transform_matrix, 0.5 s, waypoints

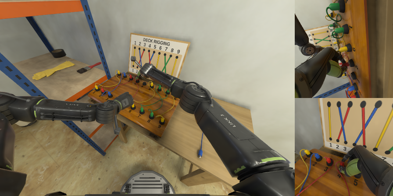R 739 71 92, 27 55 -79, 90 -44 0, 5, tips 15 32 124, 15 61 125, 7 43 74, -10 40 66, -21 39 60. L 502 139 86, 72 40 -57, -46 89 4, 0, tips 13 -40 122, 15 -63 125, 7 -45 63, -10 -43 55, -22 -42 51. Base. Head 0 46. Camera 103 -2 522, 70 0 -72, 0 -100 0
right matrix: 0.351 0.897 0.268 0.739 0.711 -0.442 0.547 0.071 0.609 -0.002 -0.793 0.092; gripper: 0.005; thumb: 0.015 0.032 0.124; index: 0.015 0.061 0.125; middle: 0.007 0.043 0.074; ring: -0.010 0.040 0.066; little: -0.021 0.039 0.060
left matrix: -0.520 -0.458 0.721 0.502 -0.231 0.888 0.397 0.139 -0.822 0.040 -0.568 0.086; gripper: 0.000; thumb: 0.013 -0.040 0.122; index: 0.015 -0.063 0.125; middle: 0.007 -0.045 0.063; ring: -0.010 -0.043 0.055; little: -0.022 -0.042 0.051
base: 0.000 0.000 0.000
head: -0.001 0.800

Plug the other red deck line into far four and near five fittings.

right matrix: 0.352 0.897 0.267 0.739 0.712 -0.442 0.547 0.072 0.608 -0.002 -0.794 0.092; gripper: 0.000; thumb: 0.020 0.068 0.107; index: 0.023 0.026 0.106; middle: 0.007 0.043 0.071; ring: -0.010 0.040 0.063; little: -0.021 0.040 0.056
left matrix: -0.537 -0.467 0.703 0.500 -0.227 0.882 0.413 0.147 -0.812 0.063 -0.580 0.073; thumb: 0.020 -0.071 0.106; index: 0.023 -0.025 0.105; little: -0.021 -0.041 0.051
